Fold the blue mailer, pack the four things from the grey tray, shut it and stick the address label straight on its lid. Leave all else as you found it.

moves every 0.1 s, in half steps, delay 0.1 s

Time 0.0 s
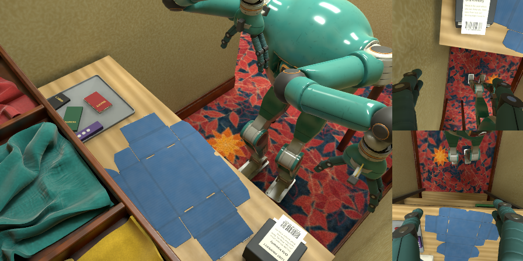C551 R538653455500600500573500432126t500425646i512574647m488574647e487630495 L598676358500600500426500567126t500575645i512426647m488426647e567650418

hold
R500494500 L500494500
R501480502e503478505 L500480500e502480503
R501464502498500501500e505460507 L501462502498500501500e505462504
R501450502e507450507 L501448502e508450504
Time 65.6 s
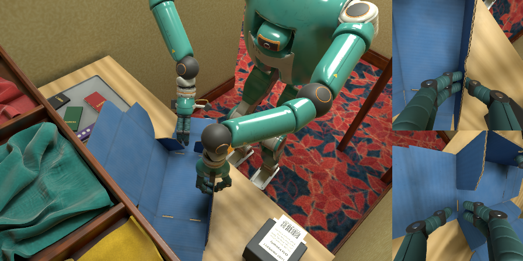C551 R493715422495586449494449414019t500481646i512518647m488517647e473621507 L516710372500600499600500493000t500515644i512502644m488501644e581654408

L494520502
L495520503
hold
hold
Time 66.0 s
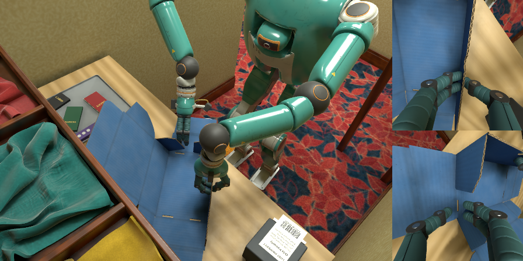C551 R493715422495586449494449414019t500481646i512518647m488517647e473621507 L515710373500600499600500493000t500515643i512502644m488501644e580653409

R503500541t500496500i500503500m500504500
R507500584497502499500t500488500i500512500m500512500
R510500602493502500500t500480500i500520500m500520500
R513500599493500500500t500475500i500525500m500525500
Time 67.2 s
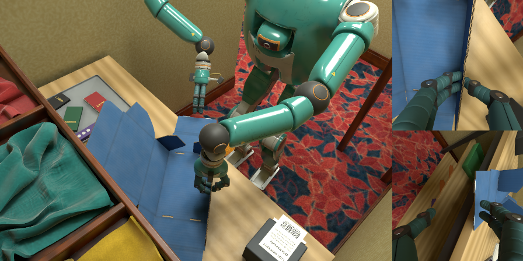C551 R507730468491569428493428431082t500450645i512549646m488549647e458648543 L515710373500600499600500493000t500515643i512502644m488501644e580653409

R512570482
R502540470496500501500
R496498469
R496470479
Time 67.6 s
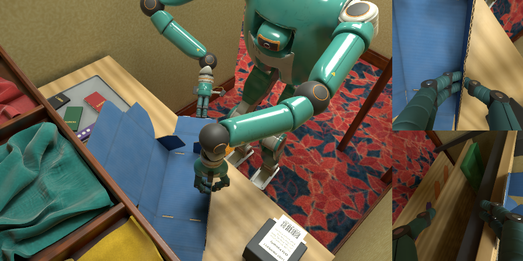C551 R509742464490562422493422438082t500450645i512549646m488549647e462665543 L515710373500600499600500493000t500515643i512502644m488501644e580653409

R497452481
R497450481e491460487
R497444478e491454482
R496438476e492450481
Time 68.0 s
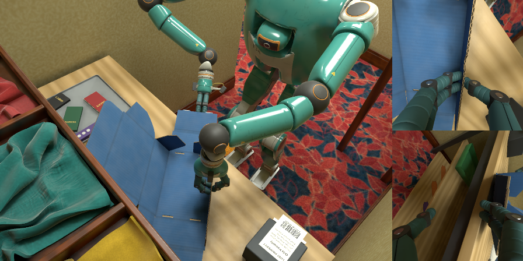C551 R509731460490562422493422438082t500450645i512549646m488549647e460659540 L515710373500600499600500493000t500515643i512502644m488501644e580653409

R496434472504500499500 L501520502
R495430463507500500500
R495434453507500500500
R489444447503498501500e503440469
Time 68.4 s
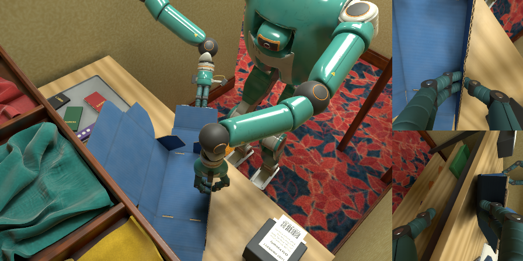C551 R508717453490565424493424436082t500450645i512548646m488549647e459647535 L515710373500600499600500493000t500515643i512502644m488501644e580653409

R465460447488488510500e498464501
R440478449474480522500e492498532
R434490455469474530500m500501499e492518542
R443494461470470531500e493524540
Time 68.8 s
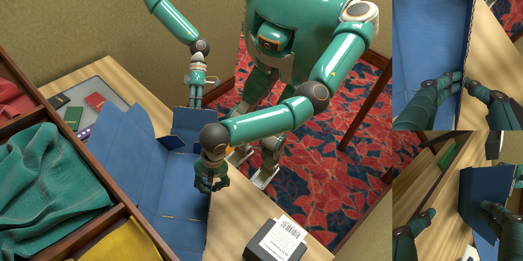C551 R499708442492554416508417445081t500450645i512549646m488548647e458639535 L515710373500600499600500493000t500515643i512502644m488501644e580653409

R452498467472468533500e495528537
R459504470475468535500
R461504470475468535500m500502500
R462504472475468535500
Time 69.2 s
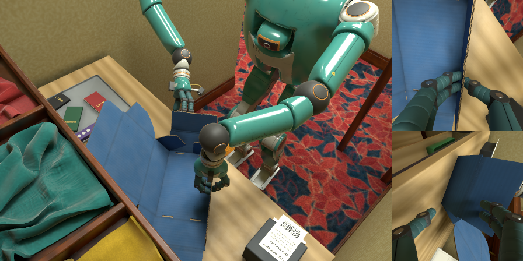C551 R490707435502536407542415468082t500450645i512549646m488548646e457645542 L515710373500600499600500493000t500515643i512502644m488501644e580653409

R470504479480474528500
R477502484487480520500
R482500483488484518500
R480502484488484518500e510546515
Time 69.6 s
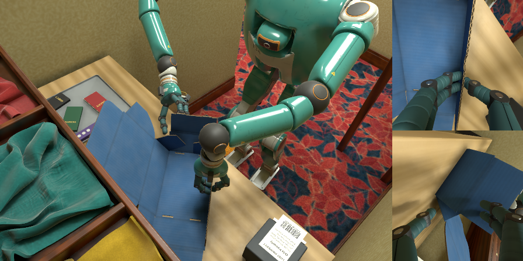C551 R484707431513525404562423489082t500450645i512549646m488550646e458655549 L515710373500600499600500493000t500515643i512502644m488501644e580653409

R478504485490486514500m500500501e506524501
R483502485492486513500e502500484
R487502484492486513500m500499501
R487502484493486512500m500498500
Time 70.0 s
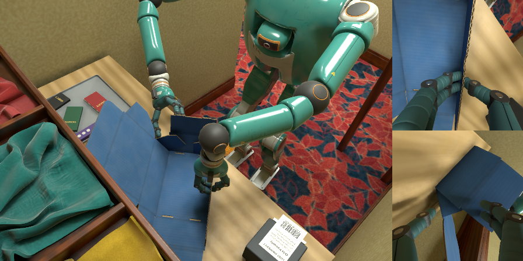C551 R480708428522520404571430502083t500450645i512549646m488551647e460661549 L515710373500600499600500493000t500515643i512502644m488501644e580653409

R486502483494484509500m500497500
R486502471494470509500
R489502462494460506500m500497500e516454394
R516494466488484501500e514488441
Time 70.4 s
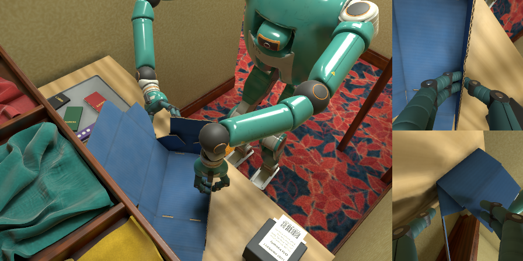C551 R478708424538516409574435519082t500450645i512549646m488550647e459653538 L515710373500600499600500493000t500515643i512502644m488501644e580653410

R545488477481520496500
R551490486482534495500
R541490485490534499500
R529494483496532501500
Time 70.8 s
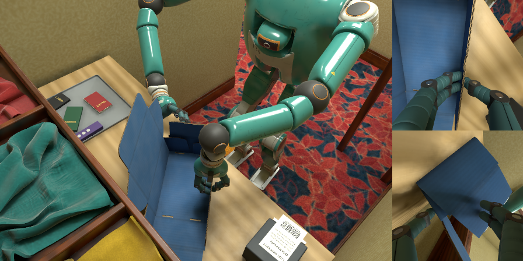C551 R486705419527505404575437518082t500449645i512549646m488548647e462659535 L515710373500600499600500493000t500515643i512502644m488501644e580653410

R515498483502526499500
R505498482506524498500
R503496479509524499500t500501501e507510486
R503500479514524500500t500502501m500501500
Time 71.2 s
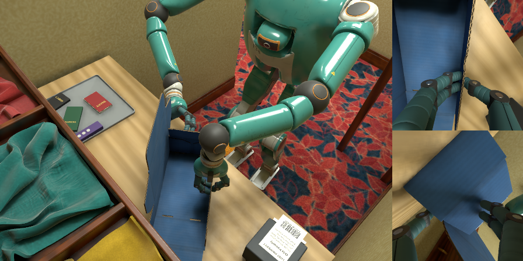C551 R488704416507507400577436501083t500449645i512550646m488548647e465673540 L515710373500600499600500493000t500515643i512502644m488501644e580653410

R502506477524522501500i500498501
R502510477534520504500
R502520477539516512500t500503500i500497501
R505530478542512520500t500503500
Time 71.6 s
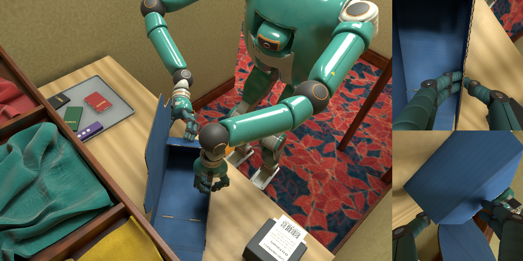C551 R488705412492525403577440478084t500449646i512551646m488548647e464663531 L515710373500600499600500493000t500515643i512502644m488501644e580653410

R506534487543512522500t500503500i500497501
R503532501545514518500
R501526509548518507500i500497500
R502520513547524495500
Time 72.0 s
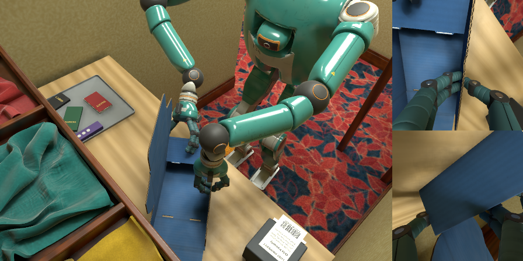C551 R489711411479551417580460455083t500450646i512550647m488549647e467646515 L515710373500600499600500493000t500515643i512502644m488501644e580653410

R503514515546528486500e536430442
R504512514543530479500t500503500
R508510512537534473500
R511510509528536470500i500494501
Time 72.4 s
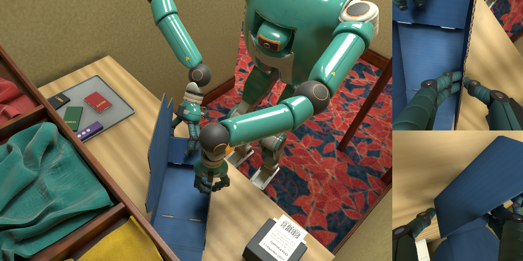C551 R490714414473577442564469430082t500451646i512551646m488549647e473632504 L515710373500600499600500493000t500515643i512502644m488500644e580653409

R514510507523536466500t500499500
R514510507522534464500
R511510505517524475500t500498500i500496500
R504506502508510490500
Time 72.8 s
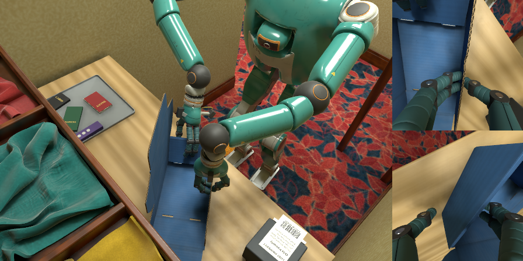C551 R494715416482590461536469412081t500451646i512549647m488549647e476631500 L515710373500600499600500493000t500515643i512502644m488501644e580653409

hold
R499504498
R499504498500500500500t500502500i500497500m500498500
R499506498502504499500t500505500i500499500m500495500
R499508498504510495500i500501500
